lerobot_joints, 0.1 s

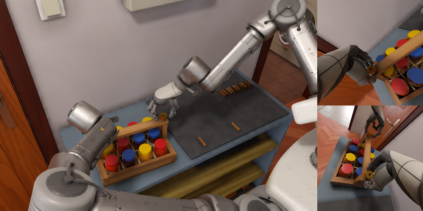R joints 122 45 -122 119 66 -19 63, 589 23 175, 0 -1 -100, 59 81 -1, 38, tips 14 24 134, 26 78 136, 7 78 135, -11 44 71. L joints 107 78 -115 115 75 -35 48, 669 290 176, -1 1 -100, -94 35 1, 38, tips 14 -24 134, 26 -78 136, 7 -78 135, -11 -43 71. Torso joints 634. Base. Camera 18 555 944, 55 -49 -68, -65 -76 2
{"right_j1.pos": 121.8, "right_j2.pos": 45.4, "right_j3.pos": -122.1, "right_j4.pos": 119.3, "right_j5.pos": 66.4, "right_j6.pos": -18.6, "right_j7.pos": 63.3, "right_grip.pos": 37, "right_thumb_x.pos": 14.1, "right_thumb_y.pos": 23.6, "right_thumb_z.pos": 134.1, "right_index_x.pos": 26.0, "right_index_y.pos": 77.8, "right_index_z.pos": 135.9, "right_middle_x.pos": 6.9, "right_middle_y.pos": 78.1, "right_middle_z.pos": 135.0, "right_ring_x.pos": -10.6, "right_ring_y.pos": 43.5, "right_ring_z.pos": 71.1, "left_j1.pos": 107.1, "left_j2.pos": 77.9, "left_j3.pos": -114.7, "left_j4.pos": 115.5, "left_j5.pos": 75.4, "left_j6.pos": -35.1, "left_j7.pos": 48.3, "left_grip.pos": 37, "left_thumb_x.pos": 14.1, "left_thumb_y.pos": -23.6, "left_thumb_z.pos": 134.2, "left_index_x.pos": 26.1, "left_index_y.pos": -77.7, "left_index_z.pos": 135.8, "left_middle_x.pos": 7.1, "left_middle_y.pos": -78.1, "left_middle_z.pos": 135.3, "left_ring_x.pos": -10.7, "left_ring_y.pos": -43.3, "left_ring_z.pos": 70.9, "t1.pos": 633.6, "forward.pos": 0.0, "left.pos": 0.0, "turn_left.pos": 0.0}

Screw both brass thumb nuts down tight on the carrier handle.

{"right_j1.pos": 119.5, "right_j2.pos": 46.3, "right_j3.pos": -116.8, "right_j4.pos": 116.5, "right_j5.pos": 90.6, "right_j6.pos": -17.5, "right_j7.pos": 30.5, "right_grip.pos": 37, "right_thumb_x.pos": 14.4, "right_thumb_y.pos": 23.0, "right_thumb_z.pos": 134.1, "right_index_x.pos": 25.9, "right_index_y.pos": 77.8, "right_index_z.pos": 135.9, "right_middle_x.pos": 6.4, "right_middle_y.pos": 78.2, "right_middle_z.pos": 135.2, "right_ring_x.pos": -10.6, "right_ring_y.pos": 43.7, "right_ring_z.pos": 70.9, "left_j1.pos": 106.2, "left_j2.pos": 77.3, "left_j3.pos": -114.4, "left_j4.pos": 117.9, "left_j5.pos": 64.2, "left_j6.pos": -41.6, "left_j7.pos": 68.4, "left_grip.pos": 37, "left_thumb_x.pos": 13.9, "left_thumb_y.pos": -23.0, "left_thumb_z.pos": 134.1, "left_index_x.pos": 26.1, "left_index_y.pos": -77.7, "left_index_z.pos": 135.8, "left_middle_x.pos": 7.1, "left_middle_y.pos": -78.0, "left_middle_z.pos": 135.3, "left_ring_x.pos": -10.6, "left_ring_y.pos": -43.6, "left_ring_z.pos": 70.7, "t1.pos": 633.7, "forward.pos": -0.1, "left.pos": -0.1, "turn_left.pos": 0.0}
